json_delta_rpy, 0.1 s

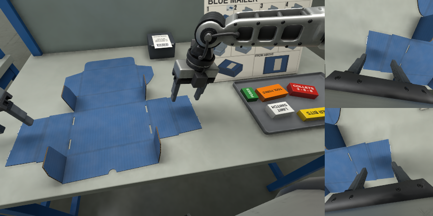R 428 -204 72, 4 15 -99, -9 -98 -15, 70. L 474 286 72, 1 -15 -99, -9 -99 15, 70. Base. Head -18 50. Camera 113 -24 436, 61 -20 -76, -31 -95 0

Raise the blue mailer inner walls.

{"right": {"position": {"x": -1.2, "y": -2.1, "z": -11.2}, "rotation": {"roll": -1.6, "pitch": 0.2, "yaw": -0.1}}, "left": {"position": {"x": -1.5, "y": 1.7, "z": -11.3}, "rotation": {"roll": 1.6, "pitch": 0.2, "yaw": -0.3}}}
